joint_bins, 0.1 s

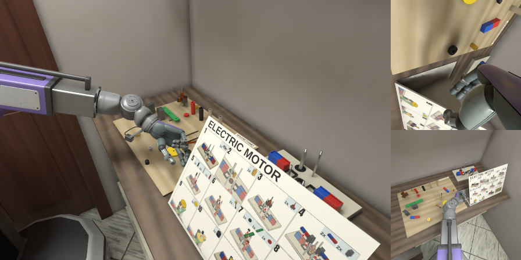R joints 9 74 93 -62 -37 -29, 702 -247 116, 11 -96 -25, 84 23 -49, 29, tips 15 26 122, 23 70 123, 6 70 123, -9 31 78, -19 32 71. Torso joints 696. Base. Camera 620 -763 584, 21 80 -57, 96 -28 -3

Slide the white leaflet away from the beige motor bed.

129 128 128 128 129 128 81 128 128 128 128 128 128 128 128 128 128 128 128 128 128 128 128 128 128 128
